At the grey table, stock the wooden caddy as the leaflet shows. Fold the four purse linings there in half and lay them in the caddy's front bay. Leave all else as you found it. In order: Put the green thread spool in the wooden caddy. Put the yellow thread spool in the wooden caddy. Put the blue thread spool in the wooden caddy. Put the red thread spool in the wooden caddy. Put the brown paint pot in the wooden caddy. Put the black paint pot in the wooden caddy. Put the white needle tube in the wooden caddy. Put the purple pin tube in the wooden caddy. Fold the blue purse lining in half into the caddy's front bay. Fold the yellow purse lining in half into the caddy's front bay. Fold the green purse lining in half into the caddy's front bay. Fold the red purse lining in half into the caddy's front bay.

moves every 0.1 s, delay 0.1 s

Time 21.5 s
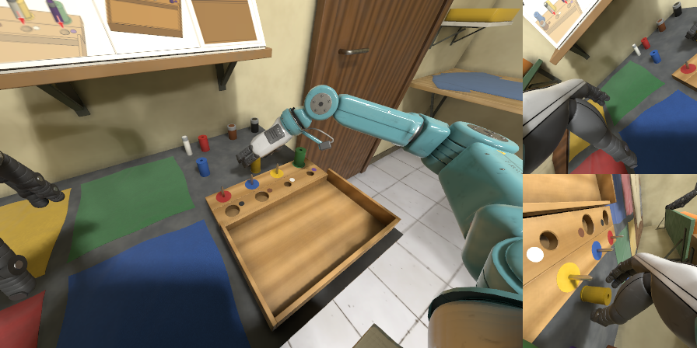C542 R497575349468582548417500444056t515511625i521582625m504582626e595546315 L441540272500600500553500415096t515512623i521394624m504394625e392500212 E468542

hold
hold
hold
Rt500504500i500495500m500495500
hold
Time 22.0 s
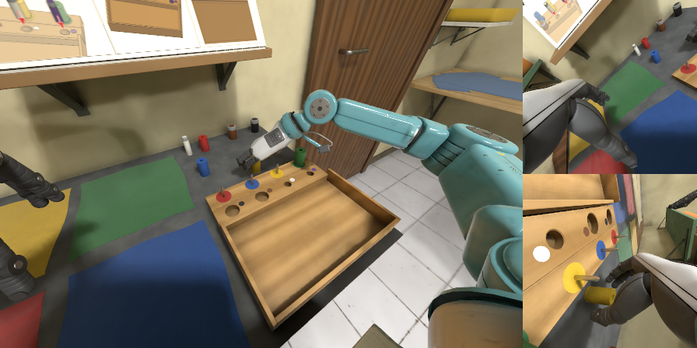C542 R497577349468582548417500444056t515511625i521582625m504582626e596546315 L441540272500600500553500415096t515512623i521394624m504394625e392500212 E468542

Ri500495500m500494500
Rt500504500i500495500m500494500
Rt500504500i500495500m500494500
Rt500504500i500495500m500494500
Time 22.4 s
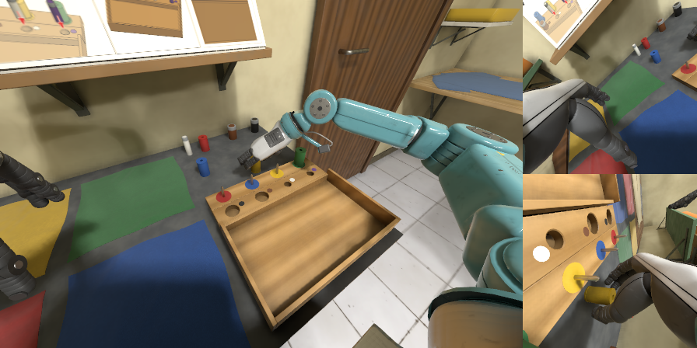C542 R497577349468582548417500444043t516516625i521575625m504574626e596546315 L441540272500600500553500415096t515512623i521394624m504394625e392500212 E468542

Rt499505500i500495500m500494500
Rt499505500i500495500m500494500
Rt500506500i500495500m500494500
Rt500506500i500495500m500494500
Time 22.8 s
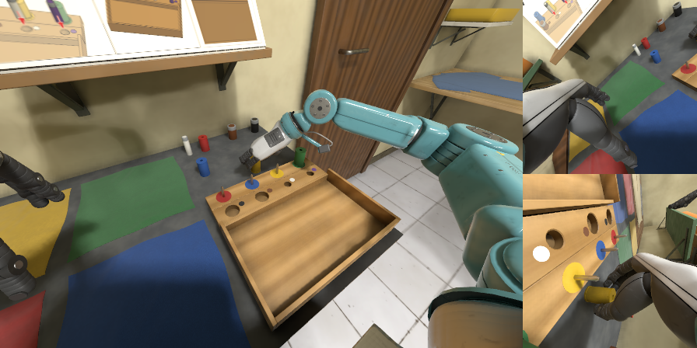C542 R497577349468582548417500444031t515522625i521568625m504566626e596546315 L441540272500600500553500415096t515512623i521394624m504394625e392500212 E468542

Rt500507500i500495500m500494500
Rt500502499i500494500m500499499
Rt500504499i500498500m500498499
Rt500509498i500496499m501496499
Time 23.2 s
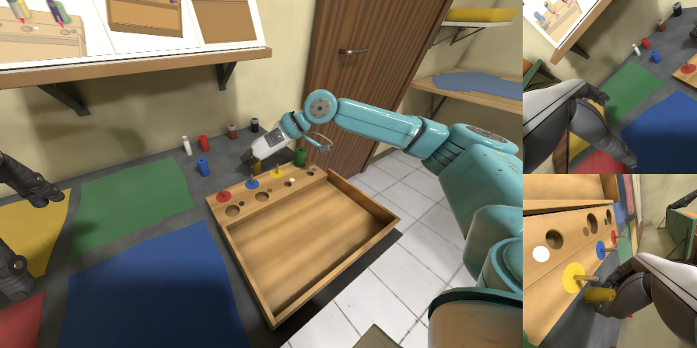C542 R497577349468582548417500444024t515524625i521564626m504563626e596546315 L441540272500600500553500415096t515512623i521394624m504394625e392500212 E468542

Rt501514497i500494498m501495499
Rt501511497i500495498
Rm500496498
Rt501510498
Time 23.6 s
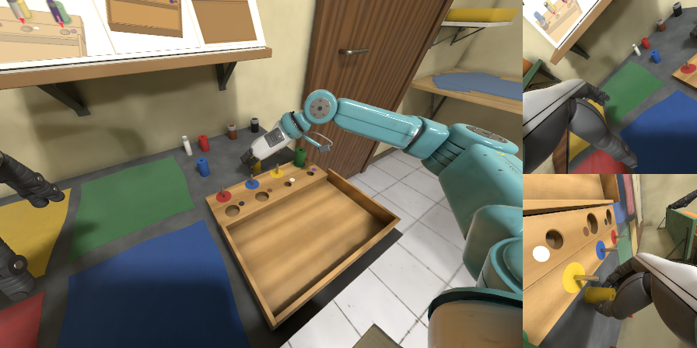C542 R497577349468582548417500444022t515526624i521564626m504563626e596546315 L441540272500600500553500415096t515512623i521394624m504394625e392500212 E468542

hold
hold
R500492500
R500484500
